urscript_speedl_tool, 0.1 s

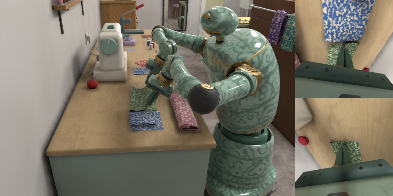R 1 509 1182, -49 87 -3, 87 49 0, 2. L 9 509 951, -49 87 5, -87 -49 1, 2. Base. Camera 686, 0 46 89, 100 0 0

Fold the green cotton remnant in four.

speedl(in_tool([-0.002, 0.057, 0.034, 0.10, 0.02, -0.04]), a=5) # right
rq_move(255) # right
speedl(in_tool([0.004, -0.050, 0.035, -0.07, 0.02, 0.02]), a=5) # left
rq_move(254) # left
set_base([0.000, 0.000, 0.00])
